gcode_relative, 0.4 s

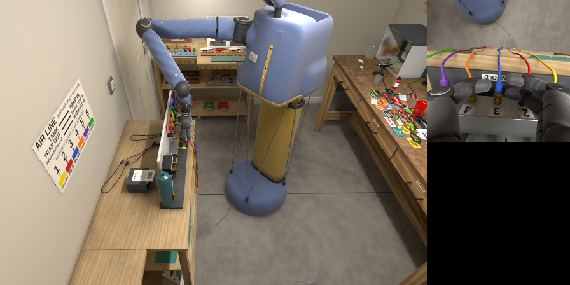R 580 -170 921, 3 -4 -100, 63 78 -2, 25, tips 0 -25 159, 15 22 160, -15 23 159. Base. Camera 1272 924 2076, -47 -56 -69, -77 64 0

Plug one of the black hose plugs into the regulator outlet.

G91 G1 X-20.7 Y15.4 Z64.9 A0.2 B-0.2 C14.0 S23.4
M100 (thumb) 0.0 1.1 -0.9
M100 (middle) 0.0 -3.5 0.0
